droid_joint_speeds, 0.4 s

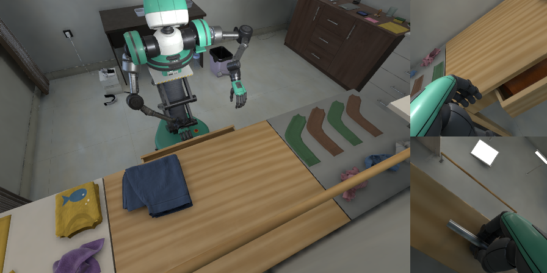R joints 41 23 -99 73 -73 -86 131, 500 -57 708, 92 2 -40, 40 0 92, 0, tips 13 46 121, 22 48 123, 4 50 122, -12 47 120, -27 53 108. L joints 55 84 -57 132 50 -56 59, 461 257 907, 7 -10 -99, -100 0 -7, 56, tips 15 -11 124, 21 -82 126, 4 -82 125, -12 -82 122, -28 -85 109. Torso joints 230. Base. Camera 1197 -286 1738, -55 26 -80, 41 91 1

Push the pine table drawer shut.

[0.02, -0.04, 0.01, -0.11, -0.01, 0.04, 0.04, 1.00, 0.000, 0.000, 0.000, 0.000, 0.000, 0.000, 0.000, 0.000, 0.000, 0.000, 0.000, 0.000, 0.000, 0.000, 0.000, 0.00, 0.00, 0.00, 0.00, 0.00, 0.00, 0.00, 0.41, 0.000, 0.000, 0.000, 0.000, 0.000, 0.000, 0.000, 0.000, 0.000, 0.000, 0.000, 0.000, 0.000, 0.000, 0.000, 0.000, 0.000, 0.000, 0.000]
